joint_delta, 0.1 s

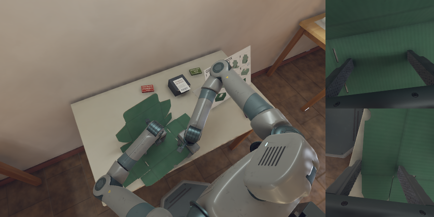R joints 82 23 -126 132 53 -69 30, 359 -105 24, 4 0 -100, 100 -1 4, 81. L joints 49 19 -75 106 50 -99 78, 493 23 15, 5 0 -100, -2 -100 0, 122. Torso joints 768. Base. Camera 160 279 1149, 38 -35 -85, -62 -78 4

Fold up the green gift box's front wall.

R532506514509530500490499 L493502493497492509495500 B500500500
